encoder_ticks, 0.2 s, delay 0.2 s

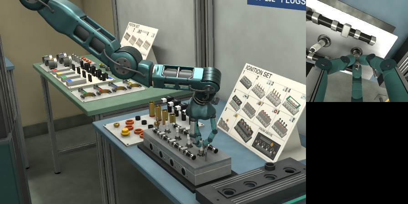R joints 22 43 42 34 -105 62, 547 -126 114, 0 -1 -100, 15 -99 1, 8, tips 0 -13 152, 10 6 152, -11 6 152. Torso joints 845. Base. Camera 180 -1392 715, 16 93 -33, 98 -18 -6
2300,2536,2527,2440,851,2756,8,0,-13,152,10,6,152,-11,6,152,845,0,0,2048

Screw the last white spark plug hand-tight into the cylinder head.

2307,2359,2852,2468,1102,3312,0,0,-1,145,-4,-3,143,3,-2,142,845,0,0,2048
